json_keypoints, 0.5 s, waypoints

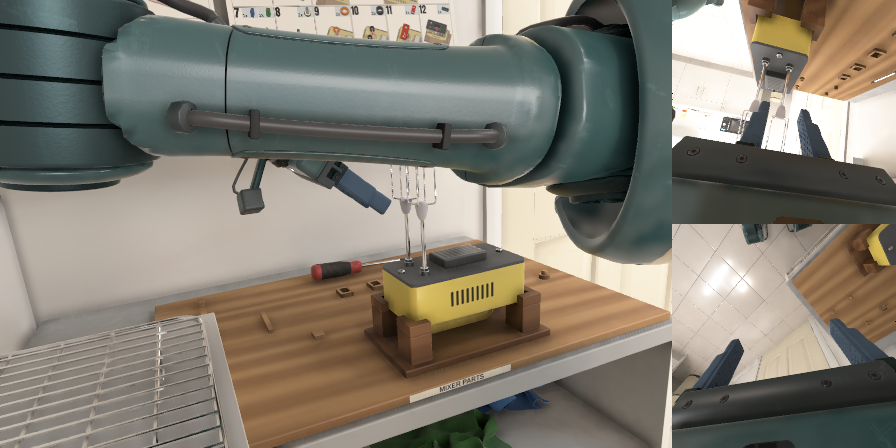R 415 -27 1236, 0 0 -100, 0 100 0, 110. L 291 409 1097, 37 -67 -65, 87 49 0, 36. Base. Camera -270 352 1213, 95 18 -25, 16 -98 -9
{"right": {"points": [415.5, -26.9, 1356.4, 415.5, -91.8, 1236.3, 415.5, 38.2, 1236.4]}, "left": {"points": [246.1, 489.2, 1174.6, 315.4, 423.1, 1096.9, 266.4, 395.5, 1097.1]}, "base": [0.0, 0.0, 0.000]}

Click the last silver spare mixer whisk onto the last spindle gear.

{"right": {"points": [415.5, -26.8, 1356.2, 415.6, -91.8, 1236.1, 415.5, 38.2, 1236.2]}, "left": {"points": [226.6, 523.1, 1224.1, 306.4, 463.1, 1146.5, 237.0, 423.7, 1146.6]}, "base": [0.1, 0.0, 0.000]}
